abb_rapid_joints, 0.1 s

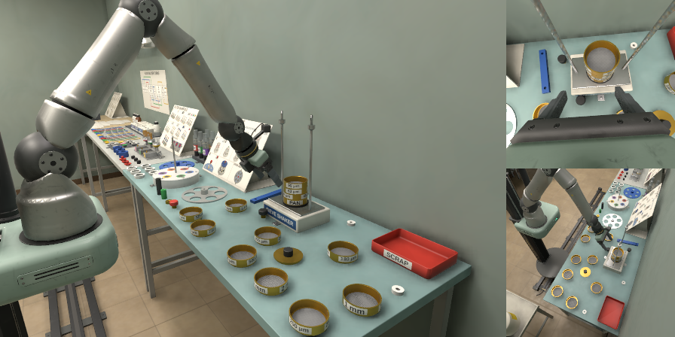R joints -8 34 -5 115 -4 -4 9, 629 30 152, 57 0 -82, 0 -100 0, 91. Torso joints 579. Base. Camera 44 -810 500, 51 81 -29, 84 -54 -3
MoveAbsJ [-7.9,33.9,-5.1,115.1,-4.1,-3.9,8.5], vmax, fine, tool0;
g_MoveTo 91.3;
Set_torso [578.6];
Set_base [0.0,0.0,0.0];

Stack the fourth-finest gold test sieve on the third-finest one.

MoveAbsJ [-13.1,32.7,-6.7,121.8,-2.8,-9.3,8.3], vmax, fine, tool0;
